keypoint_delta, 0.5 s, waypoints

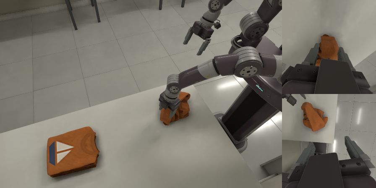R 274 627 748, -29 94 -20, -56 0 83, 94. L 136 824 473, -4 100 -5, -70 1 71, 60. Base. Camera 1732, 0 82 58, 100 0 0

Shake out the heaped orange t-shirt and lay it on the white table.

R500500500 L496508499500499503501501503 B500500500
